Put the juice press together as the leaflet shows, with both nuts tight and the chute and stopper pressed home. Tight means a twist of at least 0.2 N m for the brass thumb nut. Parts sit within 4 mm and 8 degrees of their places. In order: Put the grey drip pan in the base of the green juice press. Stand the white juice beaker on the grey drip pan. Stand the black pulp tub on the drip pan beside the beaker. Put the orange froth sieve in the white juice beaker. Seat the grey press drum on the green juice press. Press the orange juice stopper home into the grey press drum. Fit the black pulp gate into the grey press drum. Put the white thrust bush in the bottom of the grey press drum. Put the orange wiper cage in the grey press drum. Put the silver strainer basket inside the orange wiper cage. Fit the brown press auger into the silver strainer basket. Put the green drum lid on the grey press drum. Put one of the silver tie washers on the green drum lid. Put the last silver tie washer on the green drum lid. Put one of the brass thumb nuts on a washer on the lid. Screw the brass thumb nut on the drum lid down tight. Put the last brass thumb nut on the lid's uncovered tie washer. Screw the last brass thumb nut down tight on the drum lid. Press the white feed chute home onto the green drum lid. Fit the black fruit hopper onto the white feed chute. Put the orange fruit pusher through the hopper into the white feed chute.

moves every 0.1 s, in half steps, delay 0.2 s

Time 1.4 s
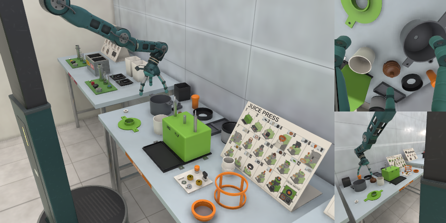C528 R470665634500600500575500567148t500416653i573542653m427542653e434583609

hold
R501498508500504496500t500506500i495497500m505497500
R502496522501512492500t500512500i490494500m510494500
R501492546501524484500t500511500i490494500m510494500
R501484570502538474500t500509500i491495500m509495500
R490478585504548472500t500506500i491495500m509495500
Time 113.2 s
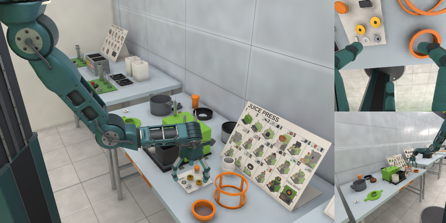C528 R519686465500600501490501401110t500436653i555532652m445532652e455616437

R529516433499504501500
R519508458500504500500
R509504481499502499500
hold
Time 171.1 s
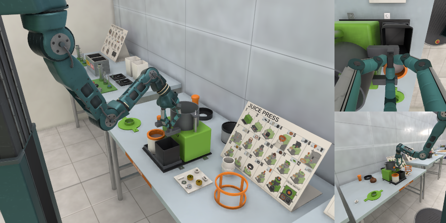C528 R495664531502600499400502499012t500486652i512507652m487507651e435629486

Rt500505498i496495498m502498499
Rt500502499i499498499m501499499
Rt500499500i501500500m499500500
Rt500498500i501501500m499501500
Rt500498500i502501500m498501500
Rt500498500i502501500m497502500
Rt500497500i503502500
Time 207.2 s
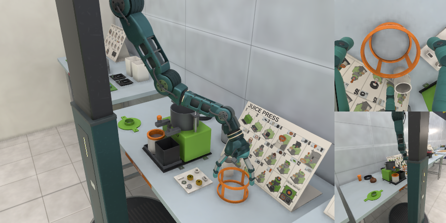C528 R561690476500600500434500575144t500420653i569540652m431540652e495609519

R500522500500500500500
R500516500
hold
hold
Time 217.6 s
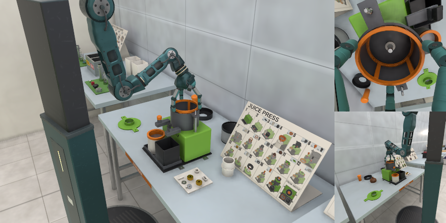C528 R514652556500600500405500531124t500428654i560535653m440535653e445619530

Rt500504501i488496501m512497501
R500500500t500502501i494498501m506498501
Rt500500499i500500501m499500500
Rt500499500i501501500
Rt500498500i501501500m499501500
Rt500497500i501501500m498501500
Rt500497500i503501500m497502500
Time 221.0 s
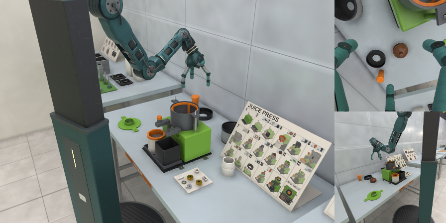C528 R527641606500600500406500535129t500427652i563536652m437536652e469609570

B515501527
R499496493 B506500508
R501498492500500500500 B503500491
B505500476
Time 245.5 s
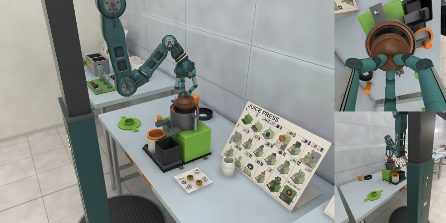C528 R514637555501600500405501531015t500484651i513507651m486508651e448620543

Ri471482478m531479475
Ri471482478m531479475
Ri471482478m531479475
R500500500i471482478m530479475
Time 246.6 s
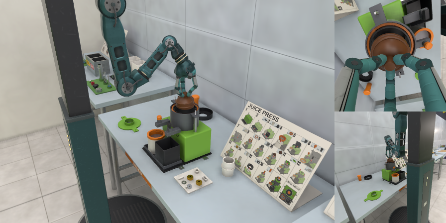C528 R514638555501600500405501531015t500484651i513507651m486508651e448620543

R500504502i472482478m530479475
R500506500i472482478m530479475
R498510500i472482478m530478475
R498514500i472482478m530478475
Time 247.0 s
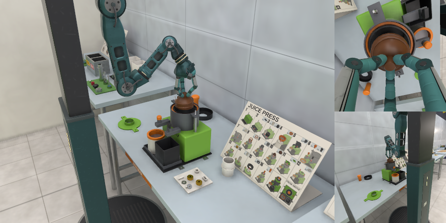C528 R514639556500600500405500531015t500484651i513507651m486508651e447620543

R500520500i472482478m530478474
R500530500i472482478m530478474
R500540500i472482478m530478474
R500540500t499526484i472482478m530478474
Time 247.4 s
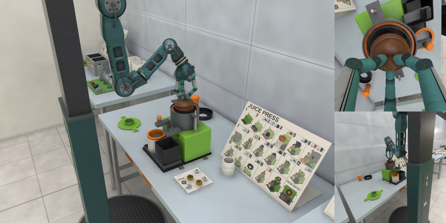C528 R514643556500600500405500531015t500484651i513507651m486508651e444620541

R500528500t499526484i472482478m530478474
R500518500t499526484i472482478m530478474
R500510500i472482478m530478474
R500506500i472482478m530478474
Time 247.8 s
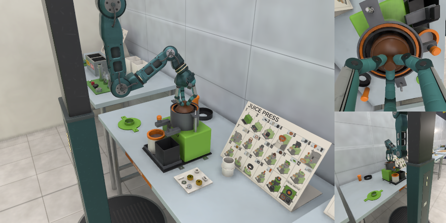C528 R514651556499600500405500531015t500484651i513507651m486508651e441620540

R500504500i472482478m530478474
Ri472482478m530478474
R498500500i472482478m530478474
Ri472482478m530478474
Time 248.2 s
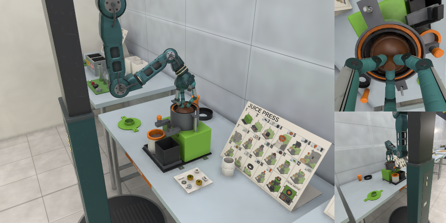C528 R514652556500600500405500531015t500484651i513507651m486508651e440620540

Ri472482478m530478474
Rt499526484i472482479m530478474
R500502500i472482479m530478474
R500510500i472482479m530478474
R500516500i472482479m530478474
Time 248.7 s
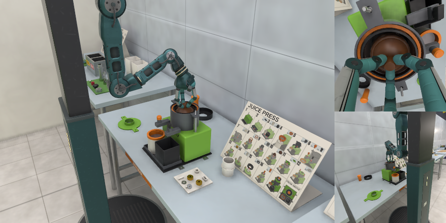C528 R514652556500600500405500531015t500484651i513507651m486508651e440620540

R498516500t499526483i472482479m530478474
R498514500t499526483i473482479m530478474
R500512500i473482479m530478474
R500508500t499526484i473482479m530477474
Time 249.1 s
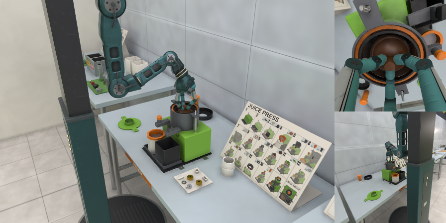C528 R514656556500600500405500531015t500484651i513507651m486508651e439620539

R500504500t499526484i473482479m530477474
Rt499526484i473482479m530477474
Rt499526484i473482479m530477474
Rt499526484i473482479m530477474
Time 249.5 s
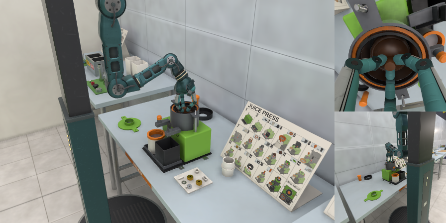C528 R514658556500600500405500531015t500484651i513507651m486508651e438620539

Rt499526484i473482479m530477474
Rt499526484i473482479m530477474
Rt499526483i473482479m530477473
R500496500t499526483i473482479m530477473
R500494500t499526483i473483479m530477473
R500492500i473483479m530477473
Rt499526484i473483480m530477474
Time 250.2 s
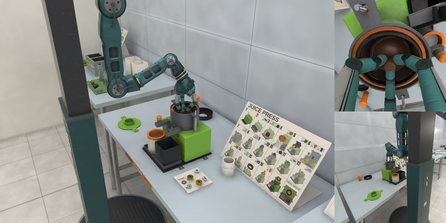C528 R514658556500600500405500531015t500484651i513507651m486508651e438620539

R500496500t499526484i473483480m530477474
Rt499526484i473483480m530477474
Rt499526483i473483479m530477473
Rt499526483i473483479m530477473
R498498500t499526483i473483479m530477473
R498500498t499526484i473483480m530477474
R498502498t499526484i473483480m530477474
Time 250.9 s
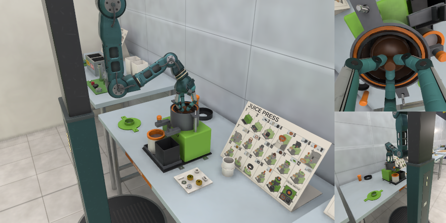C528 R514657556500600500405500531015t500484651i513507651m486508651e439620539

R498504498t499526484i473483480m530477474
R498504500t499526484i473483480m530477474
R498506500t499526484i473483480m530477473
Rt499526484i473483480m530477473
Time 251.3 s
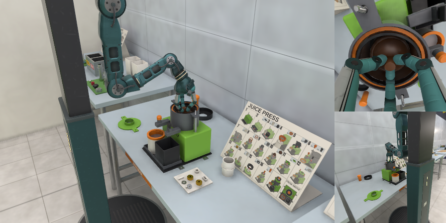C528 R514658556500600500405500531015t500484651i513507651m486508651e438620539

Rt499526484i473483479m530477473
Ri473483480m530477474
Rt499526484i473483480m530477473
Rt499526484i473483480m530477473
R498500500t499526484i473483480m530477473
R498496500t499526484i474483480m530477473
R498494500t499526484i474483480m530477473
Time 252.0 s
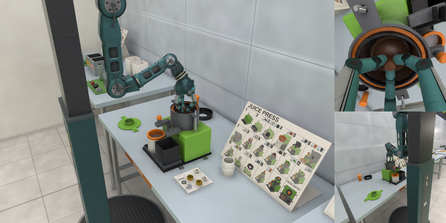C528 R514658556500600500405500531015t500484651i513507651m486508651e438620539

R500492500t499526484i474483480m530477473
Rt499526484i474483480m530477473
Rt499526484i474483480m530477473
Rt499526484i474483480m530477473
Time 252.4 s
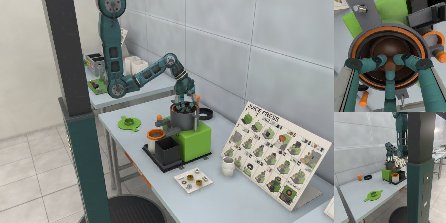C528 R514657556500600500405500531015t500484651i513507651m486508651e438620539

Rt499526484i474483480m530477473
Rt499526484i474483480m530476473
R498498500t499526484i474483480m530476473
R498498502t499526484i474483480m530476473
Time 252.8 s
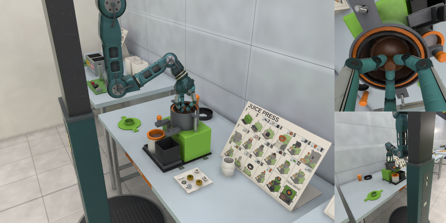C528 R514657556500600500405500531015t500484651i513507651m486508651e438620539

R498502502t499526484i474483480m530476473
R498504502t499526484i474483480m530476473
R498504502t499526484i474483480m530476473
R498504502t499526484i474483480m530476473
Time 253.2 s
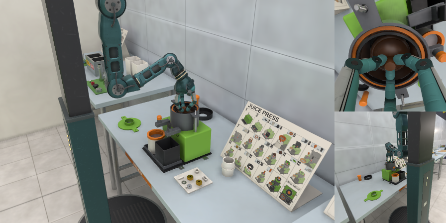C528 R513658556500600500405500531015t500484651i513508651m486508651e438620539

Rt499526484i474483480m530476473
Rt499526484i474483480m530476473
Rt499526484i474483480m530476473
Rt499526484i474483480m530476473
Rt499526484i474483480m530476473
R498500500t499526484i474483480m530476473
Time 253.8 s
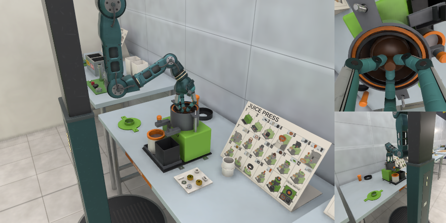C528 R514658556500600500405500531015t500484651i513507651m486508651e438620539

R498496500t499526484i474483480m530476473
R498492502t499526484i474483481m530476473
R498492502t499526484i474483481m530476473
R498492502t499526485i474483481m530476473
Rt499526485i474483481m530476473
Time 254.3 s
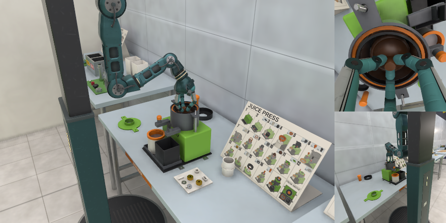C528 R514657556500600500405500531015t500484651i513508651m486508651e438620539

Rt499526485i474483481m530476473
Rt499526484i474483481m530476473
Rt499526484i474483481m530476473
R498498500502500502500t499527483i474483481m530476473
R496500501t499527483i474483481m530476473
R496502501t499526484i474483481m530476473
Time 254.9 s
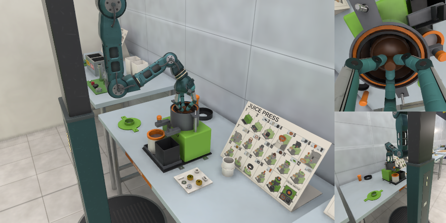C528 R513657556500600500405500531015t500484651i513508651m486508651e438620539

R496504501t499526484i474483481m530476473
R496506501t499526484i474483481m530476473
R496506501t499526484i475483481m530476473
Rt499526484i475483481m530476473
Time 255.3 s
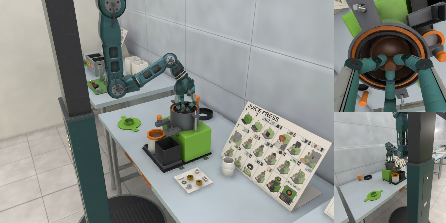C528 R513658556500600500405500531015t500484651i513508651m486508651e438620539

R496504503t499526484i475483481m530476473
Rt499526484i475483481m530476473
Rt499526484i475483481m530476473
Rt499526484i475483481m530476473
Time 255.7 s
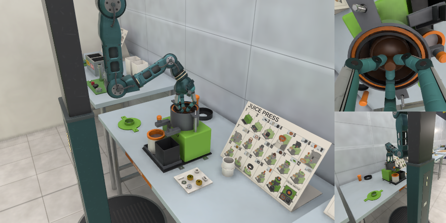C528 R513658556500600500405500531015t500484651i513508651m486508651e438620539

R496502501t499526484i475483481m530476473
R496496501t499526484i475483481m530476473
R496494501t499526484i475483481m530476473
R496492503t499526484i475483481m530476473
Rt499526484i475483481m530476473
Rt499526484i475483481m530476473
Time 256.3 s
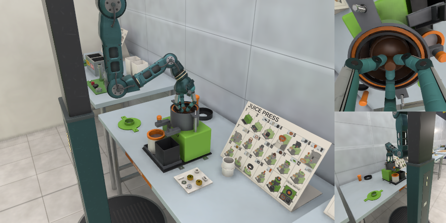C528 R513657556499600500405499531015t500484651i513508651m486508651e438620539

Rt499526484i475483481m530476473
Rt499526484i475483481m530475473
Rt499526484i475483481m530475473
Rt499526484i475483481m530475473
R497498505501500504500t499526484i475483481m530475472
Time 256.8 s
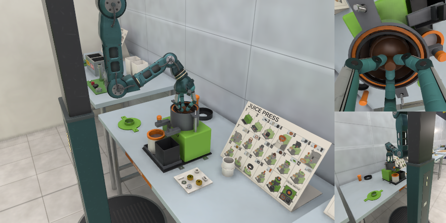C528 R513657556500600500405500531015t500484651i513508651m486508651e438620539

R497502505t499526484i475483481m530475472
R497504505t499526484i475483481m530475472
R495506505t499526484i475483481m530475472
Rt499526484i475483481m530475472
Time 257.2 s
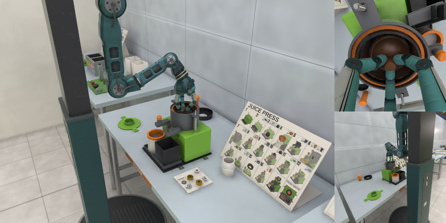C528 R513657556498600500405499531015t500484651i513508651m486508651e439620539

R494504503502500502500t499526484i475483481m529475472
Rt499526484i475483481m529475472
Rt499526484i475483481m529475472
Rt499526484i475483481m529475472
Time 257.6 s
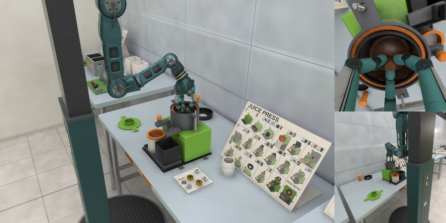C528 R513658556499600501405499531015t500484651i513508651m486508651e438620539

Rt499525485i475483482m529475473
R495500505t499525485i475483482m529475473
R495496505t499526484i475483481m529475472
R497494505t499526484i475483481m529475472
R497492505t499526484i475483481m529475472
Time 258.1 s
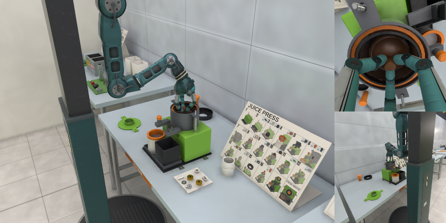C528 R513658556499600500405499531015t500484651i513508651m486508651e438620539

R494492503t499525484i475483481m529475472
Rt499525484i475483481m529475472
Rt499525484i475483481m529475472
Rt499525485i476483482m529475473
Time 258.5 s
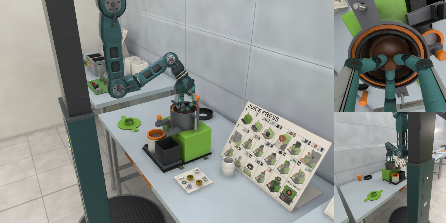C528 R513657556498600500405498531015t500484651i513508651m486508651e439620539

Rt499525485i476483482m529475473
R499498504t499525485i476483482m529475473
R499500506503500506500t499525485i476483481m530475472
R499502506t499525485i476483482m530475472
R499504506503500504500t499525485i476483482m529475472
R499506504t499525485i476483482m529475472
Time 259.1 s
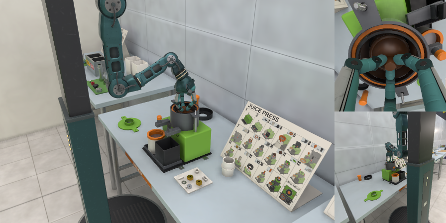C528 R513657556497600501405497531015t500484651i513508651m486508651e440620540

R497506505t499525485i476483482m529475472
R497506505t499525485i476483482m530475472
Rt499525485i476483482m529475472
Rt499525485i476483482m529475472
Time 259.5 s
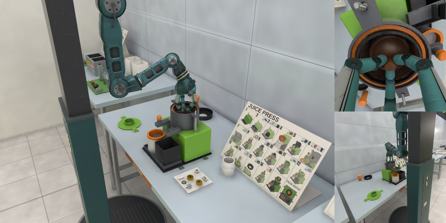C528 R514658556496600501405496531015t500484651i513508651m486508651e440620540

Rt499525485i476483482m529475472
Rt499525485i476483482m529475472
Rt499513493i487491492m517487488
Rt500499500i499500500m501500500
Ri501500500m499500500
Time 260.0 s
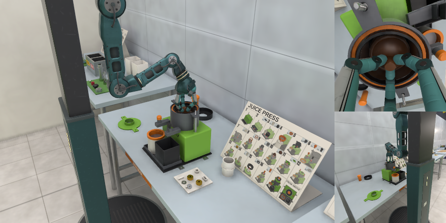C528 R514658556496600501405496531015t500484651i513508651m486508651e440620540

Rt500499500i501501500m499501500
Rt500499500i501501500m498501500
Rt500498500i502501500m498501500
Rt500497500i503502500m497502500
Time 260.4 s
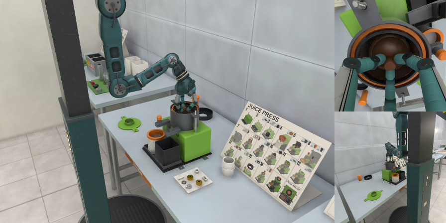C528 R514658557496600502405496531021t500481651i515509652m484509652e440620540

hold
Ri501501500
Rt500500499
hold
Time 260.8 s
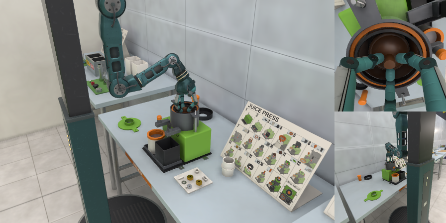C528 R513658557496600502405495531027t500478651i518510652m482511652e440620540

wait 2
R500492500t500501500
R500484500
R500470500
R500462500t500502500
R500466500
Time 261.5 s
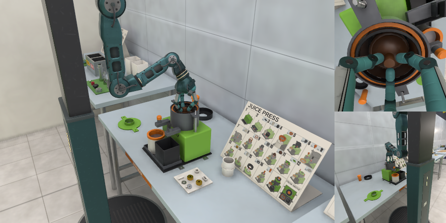C528 R513656557496600502405495531027t500478651i518510652m481511652e441620540

R500478500t500499501i502501500m499501500
R500490500t500497501
R500496502t500497501i503501500m498501500
Rt500498501m499501501
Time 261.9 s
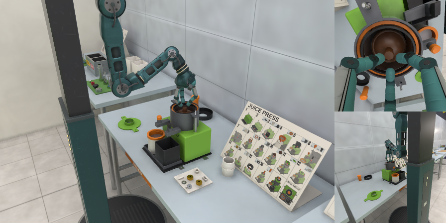C528 R513650557496600502405495531027t500479651i519511652m481511652e443620541

R500500500
R500498500t500496501i504502501m496502501
R500488500t500491500i508505500m492505500
R496474503500498500500t500486500i512507500m488507500
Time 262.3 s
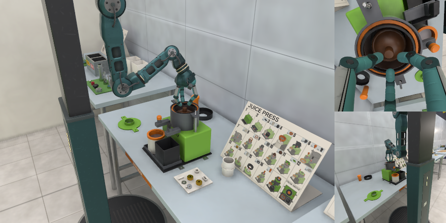C528 R513649557496600502405495531033t500476652i521512652m479512653e443620541

R483462517500496500500t500483500i515509500m485509500
R464458535500492500500t500485500i514508500m486508500
R439470556500488500500t500490500
R420484570500484500500i505503500
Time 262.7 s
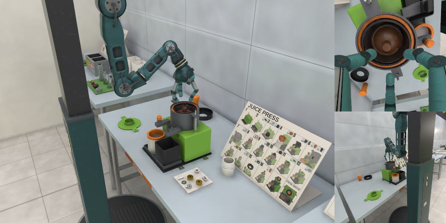C528 R509642561496600502404496528067t500458653i536521652m464521653e445620542

R406494575500480500500
R402502573502478500500
R403516569502478500500
R411534566500480500500
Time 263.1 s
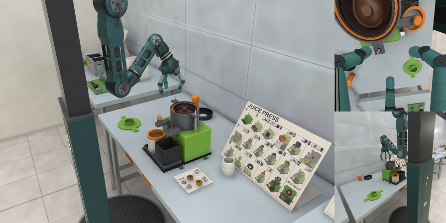C528 R490640576498600501401497514078t500453653i541523652m459524653e439620538

R422560560500482500500
R432580558502482502500
R437590555502482502500
R439594556502484500500
